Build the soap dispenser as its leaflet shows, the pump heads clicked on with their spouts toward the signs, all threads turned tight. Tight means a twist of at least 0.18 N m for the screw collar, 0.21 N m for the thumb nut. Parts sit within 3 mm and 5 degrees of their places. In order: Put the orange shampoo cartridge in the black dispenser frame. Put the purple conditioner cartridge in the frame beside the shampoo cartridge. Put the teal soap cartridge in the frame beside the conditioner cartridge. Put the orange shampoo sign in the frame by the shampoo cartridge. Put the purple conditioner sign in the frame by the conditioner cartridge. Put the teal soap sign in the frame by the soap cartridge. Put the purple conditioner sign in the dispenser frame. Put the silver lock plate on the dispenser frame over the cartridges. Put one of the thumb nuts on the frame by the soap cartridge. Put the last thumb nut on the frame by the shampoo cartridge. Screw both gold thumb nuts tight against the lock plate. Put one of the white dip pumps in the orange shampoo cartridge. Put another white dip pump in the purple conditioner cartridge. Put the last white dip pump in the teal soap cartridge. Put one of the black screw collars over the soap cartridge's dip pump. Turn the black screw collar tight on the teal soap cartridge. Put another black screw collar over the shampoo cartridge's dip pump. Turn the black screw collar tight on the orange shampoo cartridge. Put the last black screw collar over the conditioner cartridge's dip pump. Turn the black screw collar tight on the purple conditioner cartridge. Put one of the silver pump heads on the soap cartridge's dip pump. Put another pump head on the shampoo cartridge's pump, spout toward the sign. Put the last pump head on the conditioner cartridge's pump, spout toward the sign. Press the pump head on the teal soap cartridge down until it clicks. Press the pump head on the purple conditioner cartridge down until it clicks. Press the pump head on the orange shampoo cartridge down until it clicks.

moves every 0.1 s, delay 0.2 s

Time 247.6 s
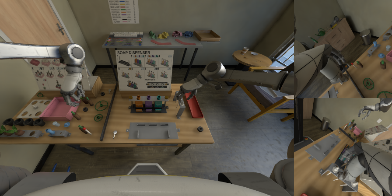C550 R561627351500600500400500490039t514523634i526578635m507578635r489543571e636550294 L406604334501600500522500598042t514479634i525420636m507421635r489456571e367524297 E500550

R500516499t500503500i500496500m500495500
R500515499i500496500m500495500
R500510499t500503500i500496500m500495500
R500504499t500503500i500496500m500495500
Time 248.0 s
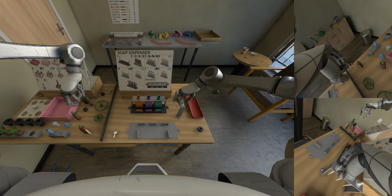C550 R561634351499600500400499490029t515527634i526573635m507571635r489543571e635554294 L406604334501600500522500598042t514479634i525420636m507421635r489456571e367524297 E500550

Rt501503500i500496500m500495500
Rt501503500i500495500m500495500
Rt501504500i500495500m500495500
Ri500495500m500495500
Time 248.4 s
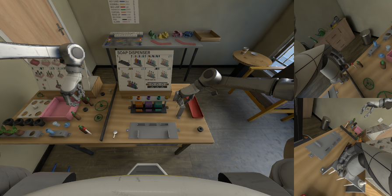C550 R561636351499600500401499490021t515530634i526568635m507565635r489543571e635556294 L406604334501600500522500598042t514479634i525420636m507421635r489456571e367524297 E500550

Rt501504500i500495500m500495500
Rt501503500i500495500m500495500
Rt501504500i500495500m500495500
Ri500495500
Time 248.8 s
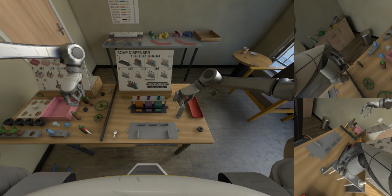C550 R561636351499600500400499490010t516534634i526562635m507559635r489543571e635556294 L406604334501600500522500598042t514479634i525420636m507421635r489456571e367524297 E500550

Rt500500501i500498500m500499499
Rt500506499i499498499m500497498r500500499
Rt501512496i498496497m500494496r500500497
Rt501514496i498495498
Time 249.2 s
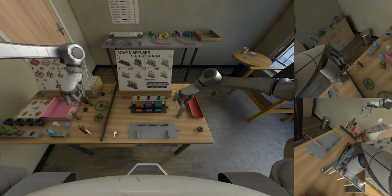C550 R561636351499600500400499490007t516535635i526558636m507557636r489543571e635556294 L406604334501600500522500598042t514479634i525420636m507421635r489456571e367524297 E500550

Rt501510496i499496498r500500497
R500492499t500509497m499495498r500500497
R500481499t500508497i499495498r500500497
R500469499t500509498r500500497
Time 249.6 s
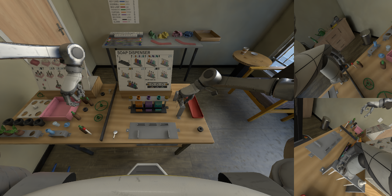C550 R561636351499600500400499490005t516537634i526559635m507557635r489543568e635556294 L406604334501600500522500598042t514479634i525420636m507421635r489456571e367524297 E500550

R500461498t500509498r500501497
R500458498t500509497m500496498r500501497
R500457498t500509497r500501497
R499456499t500510497r500501498
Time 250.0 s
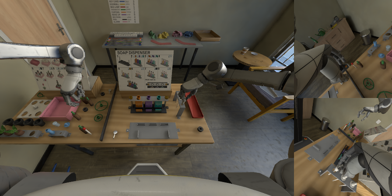C550 R561622351500600501400500490004t516537634i526559635m507556635r489544564e636549293 L406604334501600500522500598042t514479634i525420636m507421635r489456571e367524297 E500550

R499456500t500508497r500501498
R492457501t500510497r500502499
R480459503t500509497e489483513
R464470506t500508497e482488523
